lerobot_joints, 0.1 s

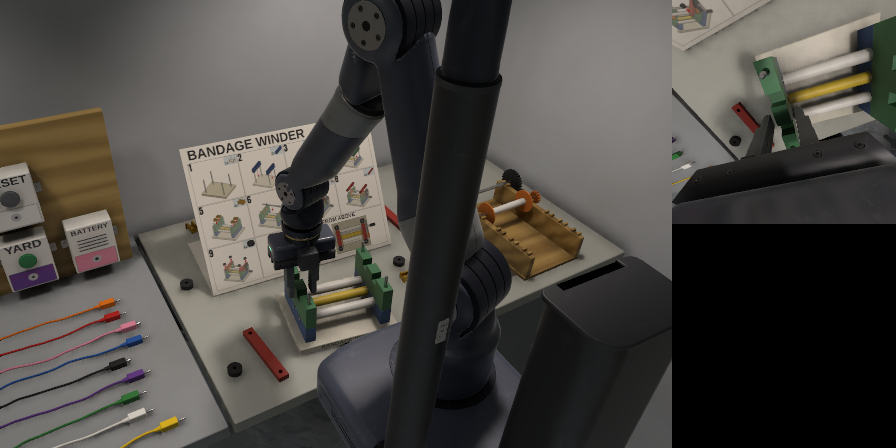R joints -21 30 119 0 31 28, 343 111 101, 0 0 -100, -12 -99 0, 32. Torso joints 582. Base. Camera -409 462 851, 71 -39 -59, -46 -89 4
{"j1.pos": -21.3, "j2.pos": 29.7, "j3.pos": 119.2, "j4.pos": 0.2, "j5.pos": 30.8, "j6.pos": 27.8, "grip.pos": 29, "t1.pos": 581.5, "forward.pos": 0.0, "left.pos": 0.0, "turn_left.pos": 0.0}

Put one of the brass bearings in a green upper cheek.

{"j1.pos": -23.3, "j2.pos": 24.1, "j3.pos": 117.4, "j4.pos": -1.0, "j5.pos": 37.0, "j6.pos": 31.6, "grip.pos": 29, "t1.pos": 581.5, "forward.pos": -0.2, "left.pos": -0.1, "turn_left.pos": 0.0}
